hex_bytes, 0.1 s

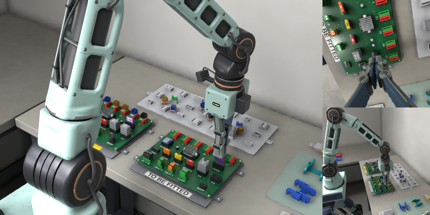R 159 680 847, 0 100 0, 59 0 81, 0. Base. Camera 749, 1 55 83, 100 -3 0

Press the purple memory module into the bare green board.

800800800800800800FFF800800800
